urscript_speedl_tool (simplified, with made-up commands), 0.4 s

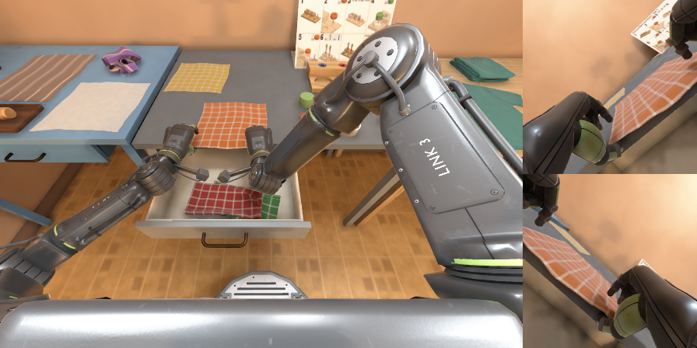R -23 456 458, 0 75 67, -16 -66 74, 22, tips 15 21 124, 15 73 125, 6 44 74, -10 40 66, -21 39 60. L -217 448 456, 0 75 66, -13 66 -74, 22, tips 15 -21 124, 15 -73 126, 6 -44 74, -10 -40 66, -22 -39 60. Base. Head 0 54. Camera 1305, 0 81 58, 100 0 0

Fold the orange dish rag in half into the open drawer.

right: speedl(in_tool([0.001, -0.005, -0.009, 0.00, 0.00, 0.00]), a=5)
right: rq_move(219)
right: set_thumb([0.000, 0.012, 0.000])
right: set_index([0.000, -0.013, 0.000])
right: set_middle([0.000, 0.000, 0.000])
right: set_ring([0.000, 0.000, 0.000])
right: set_little([0.000, 0.000, 0.000])
left: speedl(in_tool([0.002, 0.005, -0.004, 0.00, 0.00, 0.00]), a=5)
left: rq_move(221)
left: set_thumb([0.000, -0.012, 0.000])
left: set_index([0.000, 0.017, 0.000])
left: set_middle([0.000, 0.000, 0.000])
left: set_ring([0.000, 0.000, 0.000])
left: set_little([0.000, 0.000, 0.000])
set_base([0.000, 0.000, 0.000])
set_head([0.00, 0.00])
